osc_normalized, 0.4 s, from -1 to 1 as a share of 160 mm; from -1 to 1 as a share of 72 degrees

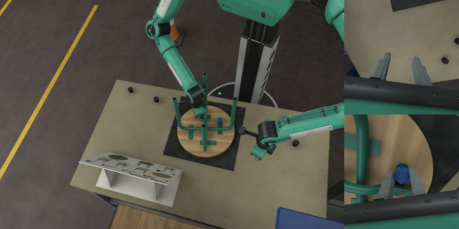R 382 -103 47, 0 1 -100, -59 -81 0, 29. L 508 288 267, -1 -1 -100, -100 7 1, 42. Base. Camera 1001 336 1431, -35 -35 -87, -55 83 -12

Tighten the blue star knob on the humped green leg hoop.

[-0.005, -0.004, 0.000, 0.002, -0.006, 0.003, 0.23, 0.000, 0.000, 0.000, 0.000, 0.000, 0.000, 0.23, 0.000, 0.000, 0.000]
